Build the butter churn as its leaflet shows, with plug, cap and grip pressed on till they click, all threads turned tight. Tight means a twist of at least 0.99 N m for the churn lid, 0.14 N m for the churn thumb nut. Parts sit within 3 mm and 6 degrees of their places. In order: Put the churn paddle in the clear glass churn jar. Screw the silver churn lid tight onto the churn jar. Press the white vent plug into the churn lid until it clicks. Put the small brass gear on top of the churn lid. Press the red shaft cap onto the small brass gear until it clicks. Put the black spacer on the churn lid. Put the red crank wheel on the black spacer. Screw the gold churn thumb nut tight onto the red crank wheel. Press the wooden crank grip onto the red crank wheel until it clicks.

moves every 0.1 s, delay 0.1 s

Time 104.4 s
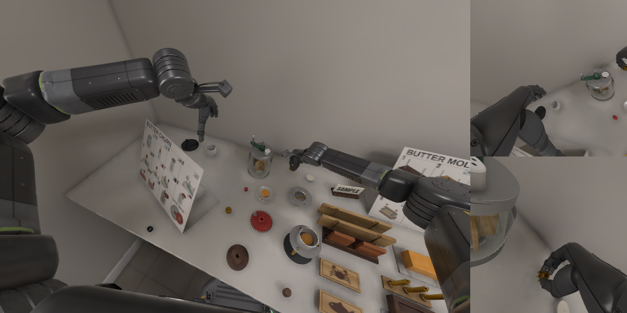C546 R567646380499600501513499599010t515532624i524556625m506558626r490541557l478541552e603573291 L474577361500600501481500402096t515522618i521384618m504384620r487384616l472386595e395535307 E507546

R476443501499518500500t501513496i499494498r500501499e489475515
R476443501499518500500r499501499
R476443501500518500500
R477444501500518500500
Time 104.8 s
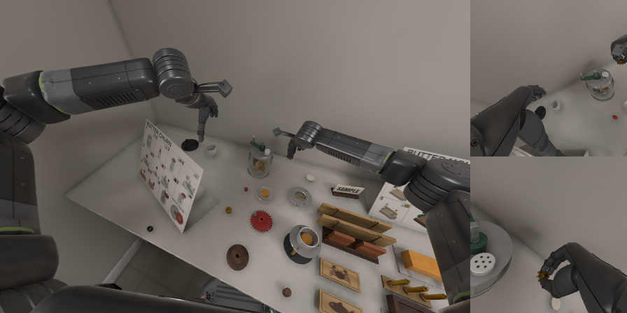C546 R558624381500600500537500593009t515532624i524555625m506557625r490542556l478542551e599564297 L474577361500600500481500402096t515522618i521384618m504384620r487384616l472386595e395535307 E507546

R475446501500518500500
R468453501499519500500e463477522
R460462502499519500500e453478524
R452475503500519500500e444485524
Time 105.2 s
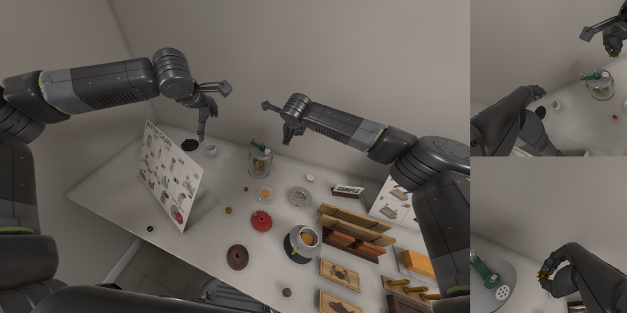C546 R547605382499600500559500581009t515532624i524555625m506557625r489542556l478542551e585556305 L474578361500600501481500402096t515522618i521384618m504384620r487384616l472386595e395534307 E507546

R450489503500517500500e443495519
R458497502500513500500e450498514
R473498501500508500500
R488498499500504500500
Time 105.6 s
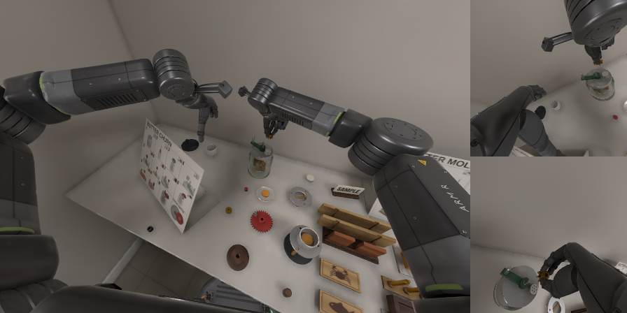C546 R531600383499600500574501567009t515532624i524555625m506557625r489542556l478542551e570553310 L474578361500600500481500402096t515522618i521384618m504384620r487384616l472386595e396535306 E507546

hold
hold
hold
hold
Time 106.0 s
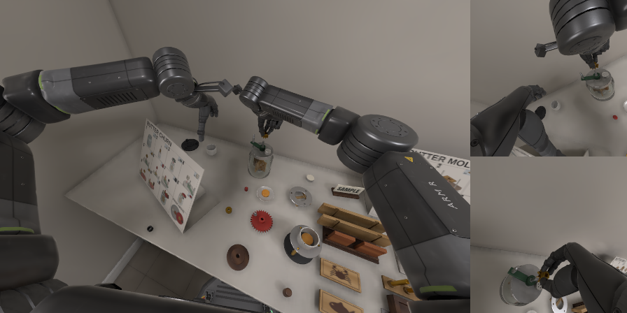C546 R527599383499600500576501565009t515532624i524555625m506557625r489542556l478542551e565553311 L474577361500600501481501402096t515522618i521384618m504384620r487384616l472386595e396534307 E507546

hold
R500499499
R500501499
R501504499
